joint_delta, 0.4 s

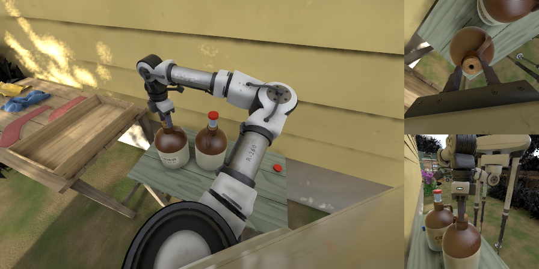R joints 57 106 -81 109 -73 93 -61, 700 1 286, 0 0 -100, -91 -42 0, 47. Torso joints 598. Camera 245 -23 687, 63 -19 -75, -29 -96 0

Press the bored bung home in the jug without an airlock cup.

R498505506490511509495477
